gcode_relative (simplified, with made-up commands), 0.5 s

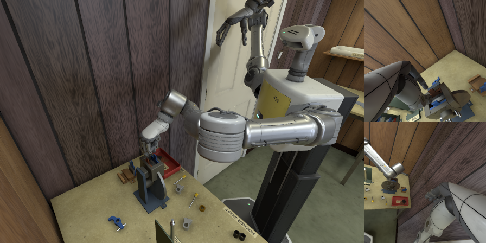R 256 -222 653, 0 0 -100, 100 0 0, 104, tips 9 -10 133, 25 112 135, 7 113 135, -11 113 131. L 640 76 280, 2 2 -100, -80 -60 -2, 7, tips 16 -34 134, 17 -67 135, 7 -47 74, -11 -43 68. Base. Camera 589 696 817, -10 -84 -53, -99 10 3

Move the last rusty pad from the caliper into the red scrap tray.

T1 G91 G1 X0.1 Y0.1 Z0.0
T2 G91 G1 X8.9 Y6.1 Z-25.8 A-0.5 B1.0 C-0.9 S6.5
T2 M100 (thumb) -0.1 -0.5 1.0
T2 M100 (middle) 0.0 -0.3 2.1
T2 M100 (ring) 0.0 0.0 1.0
